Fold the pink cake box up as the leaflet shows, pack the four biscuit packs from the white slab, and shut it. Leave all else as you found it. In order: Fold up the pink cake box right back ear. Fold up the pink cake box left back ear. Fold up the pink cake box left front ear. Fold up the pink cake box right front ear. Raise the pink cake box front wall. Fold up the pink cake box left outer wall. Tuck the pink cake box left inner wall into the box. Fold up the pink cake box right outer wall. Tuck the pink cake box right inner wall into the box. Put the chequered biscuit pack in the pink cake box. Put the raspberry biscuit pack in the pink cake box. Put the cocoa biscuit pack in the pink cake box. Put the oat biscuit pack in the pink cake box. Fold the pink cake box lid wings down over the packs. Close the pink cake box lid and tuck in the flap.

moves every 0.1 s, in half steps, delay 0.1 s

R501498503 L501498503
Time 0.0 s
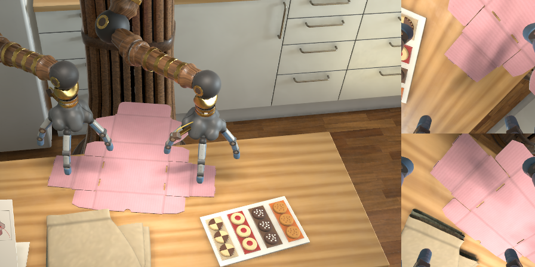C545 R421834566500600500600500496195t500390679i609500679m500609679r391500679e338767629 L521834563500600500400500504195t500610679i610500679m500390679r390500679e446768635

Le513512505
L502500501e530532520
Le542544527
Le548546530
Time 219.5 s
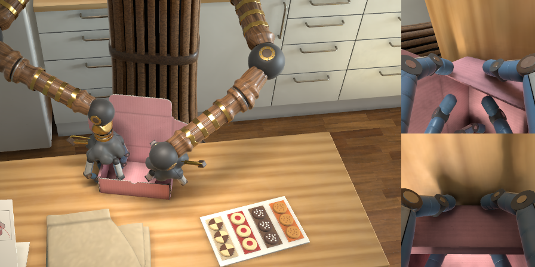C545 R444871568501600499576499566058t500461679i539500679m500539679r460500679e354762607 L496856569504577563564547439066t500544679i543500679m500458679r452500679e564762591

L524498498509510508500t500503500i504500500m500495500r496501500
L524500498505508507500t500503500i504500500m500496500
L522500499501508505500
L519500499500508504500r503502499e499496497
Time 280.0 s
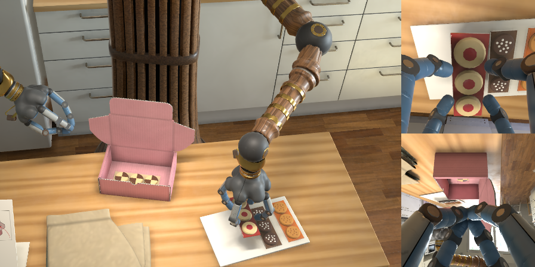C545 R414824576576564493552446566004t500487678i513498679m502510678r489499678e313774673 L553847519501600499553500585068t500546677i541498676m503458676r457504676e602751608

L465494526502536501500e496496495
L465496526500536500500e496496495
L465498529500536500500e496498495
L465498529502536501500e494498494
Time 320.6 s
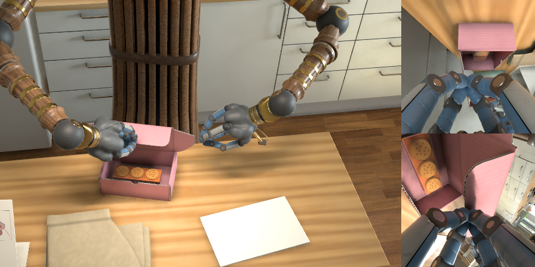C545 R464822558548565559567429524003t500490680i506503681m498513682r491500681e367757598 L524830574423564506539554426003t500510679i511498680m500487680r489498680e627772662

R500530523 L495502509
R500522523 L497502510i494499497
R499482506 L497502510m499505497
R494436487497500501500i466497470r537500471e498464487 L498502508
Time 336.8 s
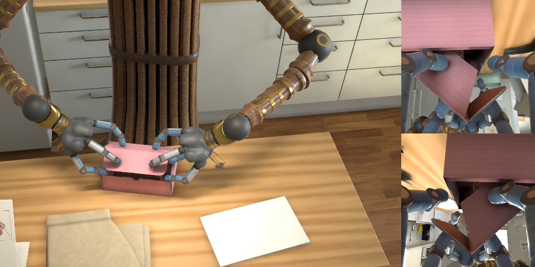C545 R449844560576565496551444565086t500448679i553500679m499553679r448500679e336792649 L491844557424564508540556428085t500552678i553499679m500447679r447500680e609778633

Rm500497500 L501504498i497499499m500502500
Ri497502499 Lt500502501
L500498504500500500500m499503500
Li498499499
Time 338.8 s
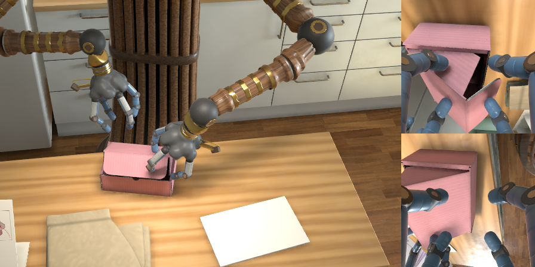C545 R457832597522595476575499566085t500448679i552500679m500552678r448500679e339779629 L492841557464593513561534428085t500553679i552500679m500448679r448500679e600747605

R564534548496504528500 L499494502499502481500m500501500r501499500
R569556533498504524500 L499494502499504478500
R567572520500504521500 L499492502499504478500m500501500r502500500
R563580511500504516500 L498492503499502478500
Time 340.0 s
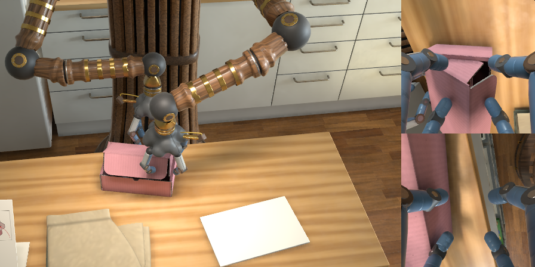C545 R478862601498596474575519563085t500448679i552500679m500552678r450502679e376792615 L493838558501598522566516426085t500553679i552500679m500448679r448501679e578733589

L502506513507502500500r503499499
R497498498r496496500 L500508512508500498500
L499508513
Rr495496501 L498508515
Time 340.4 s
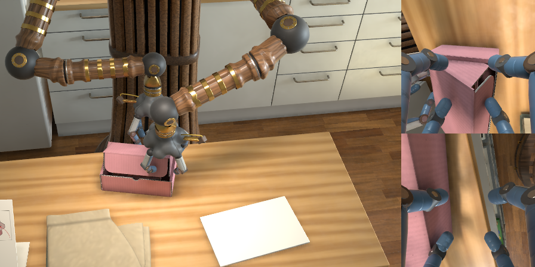C545 R478862601498596474575519563085t500448679i552500679m500552678r450502678e376792615 L493840560501597526566519427085t500553679i552500679m500448679r448501679e578735589

Rr494495501 L499512513r503498499
L499516509
Rr494495501 L499518502503502499500
Rr494495501 L498516496r502497500
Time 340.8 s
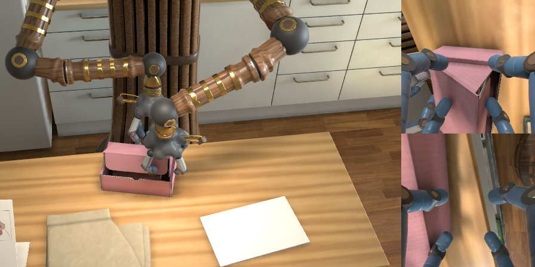C545 R478862601498596474575519563085t500448679i552500679m500552678r449501678e376792615 L493843561502596526565519427086t500553679i552500679m501447679r448502678e577737589

L498516496500500500500r502496500e487506495
L498514496493500500500
L498514496491500499500m497502501
Rr495495501 L499516497491500499500r503495499
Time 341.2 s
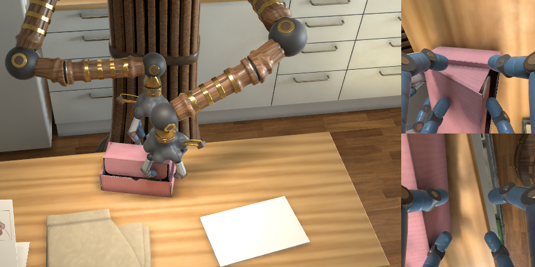C545 R478862601498596474575519563085t500448679i552500679m500552678r448500679e376792615 L493845559501597524565518427087t500553679i552500679m503446678r447502679e577737589

L499514497m495503501
Lm495504500
Lm495504500r506495499
Lm494505500r507494499
Rr496496500
L499502495494502499500r508494498
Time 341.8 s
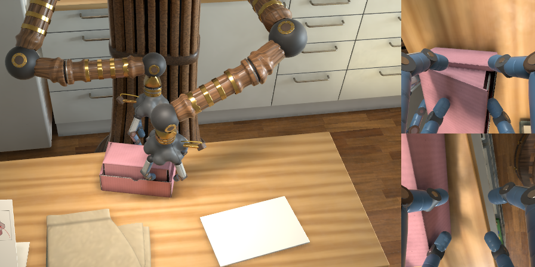C545 R478862601498596474575519563085t500448679i552500679m500552678r447499679e376792615 L493847558501597523565517426087t500553679i552500679m502446679r445501680e577738589

L497498482491502499500m493506500
Rr497497500 L497500473487500499500r509494498
Rr499499500 L496504470482500499500m492508499
Rr500501500 L498510476479500500500m495507498
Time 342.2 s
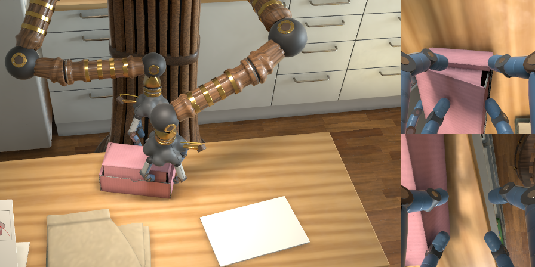C545 R478862600498596474576519563085t500448679i552500679m500552678r444497679e376792615 L493847554500598517565513425086t500553679i552500679m498447680r450496678e577738589

Rr501501500 L498512480478500501500r499502500
Rr502501500 L498514487479500500500m499503499r496504501e500498500
Rr503502500 L499516495481500501500m500501500r495504501e498500499
L498516499m501500500r496503501e500504500
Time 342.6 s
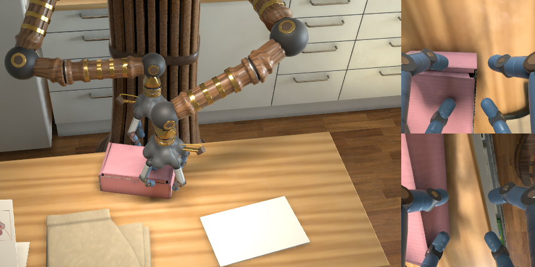C545 R478862600498597474576518563085t500448679i552500679m500552678r445498679e375792615 L492850549500600503564502424081t500553679i552500679m496452678r451498678e578737589

L499514502495500501500m502499500
L500508500m503498501
Lm503497501
Lm503496502
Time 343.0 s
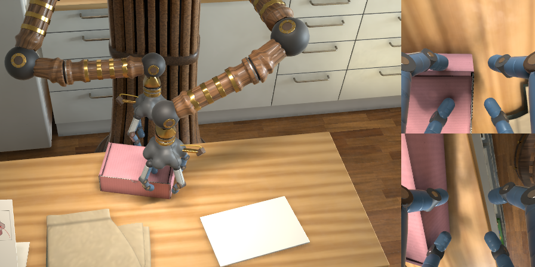C545 R478862600498597474576518562085t500448679i552500679m500552678r447499679e375792615 L492852549499600500564500423082t500553679i552500679m497451678r448500679e578737590

Lm503496502
Lm504495502
L500504504499500497500m504495502
Lm504494502
hold
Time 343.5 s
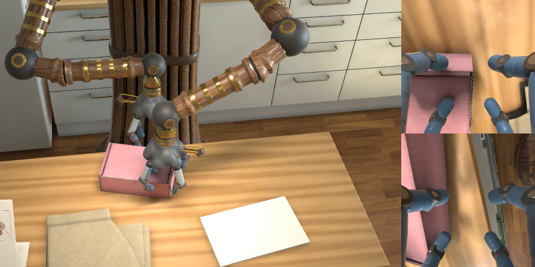C545 R478862600498597474576518563085t500448679i552500679m500552678r447499679e375792615 L492852548499600500565501424082t500553679i552500679m498451678r448500679e578737589

R501496505 L501496505m505493502
R504490514500502500500 L501482505i501500500m505491502r499500500
R499462518 L509460505t500504500i505500500m503488501r495500500
R494424519t500499500i501500500m500501500 L521440507500500500500t500501500i501500500m498499500r499500500
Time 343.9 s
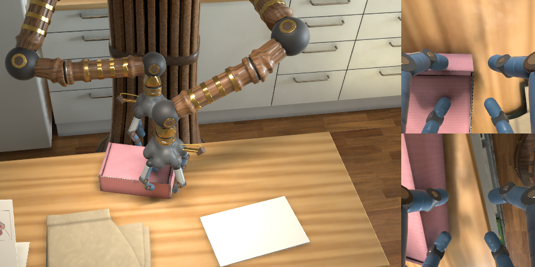C545 R478860602498597474576518562085t500448679i552500679m500552678r447499679e376792614 L493850549500600500565500424089t500553679i553500679m503444680r448500679e580735590

R471410514502500497500t500493500i506500500m500507500r494501499 L534436508500500504500t500506500i506500500m497498499r494500500e540462518
R443420507504498493500i507500500m500508500r493501499 L548444509500500507500r495500500e553466528
R422430499505498491500r494500500 L557450505500500507500e561472535
R412436496506498490500t500498500 L560454504501500510500e562480540
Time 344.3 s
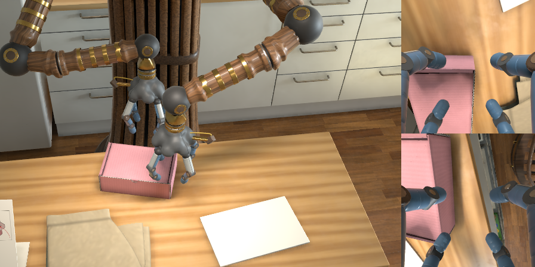C545 R470842604502597475576514563097t500442679i558500679m500558679r442500678e363786616 L502837550496600499565502424098t500559679i558500679m500441679r442500679e592727596

R410436492508498491500 L561456503503500511500i501500500
R412436493508498491500 L563456504503500511500
R424446496507498492500 L556464507502500508500
R442456497503498495500 L543472506501500505500
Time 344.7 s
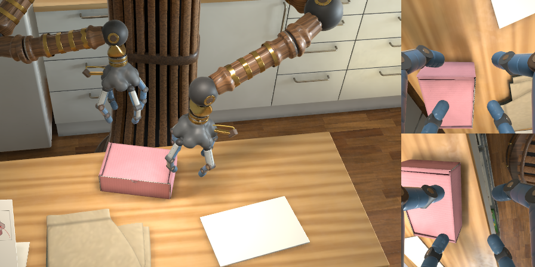C545 R452829602510597480576505564100t500441679i559500679m500560679r440500679e341778627 L515827550488599500564508424099t500559679i559500679m500441679r440500679e606723607

R465474501502500497500 L524482502501500503500
R484490500
R496500500502500501500
L499500502500500500500
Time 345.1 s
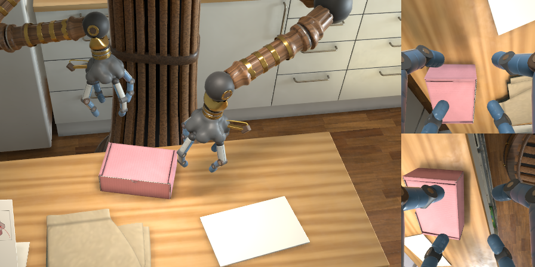C545 R445824602513597481576503565100t500441679i559500679m500560679r440500679e336776630 L519824551486599500564509424099t500559679i559500679m500441679r440500679e609722610

hold
hold
hold
hold
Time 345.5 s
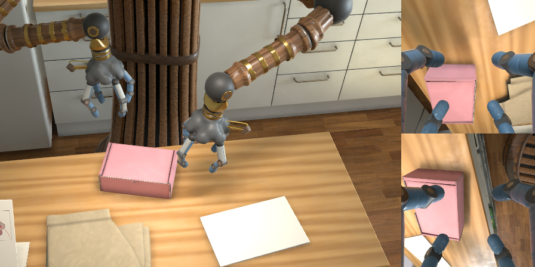C545 R446824602512598482576503565100t500441679i559500679m500560679r440500679e336776630 L519824551486599501564509424099t500559679i559500679m500441679r440500679e609722610

hold
hold
hold
hold
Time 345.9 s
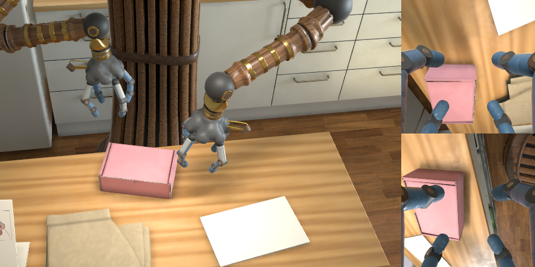C545 R445824602512598482576503565100t500441679i559500679m500560679r440500679e336776630 L519824551486599501564509424099t500559679i559500679m500441679r440500679e609722610

hold
hold
hold
hold
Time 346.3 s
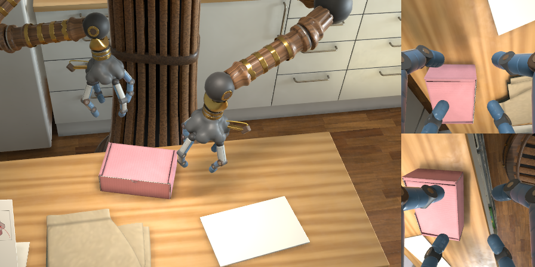C545 R445824602512598482576503565100t500441679i559500679m500560679r440500679e336776630 L519824551486599501564509424099t500559679i559500679m500441679r440500679e609722610

done
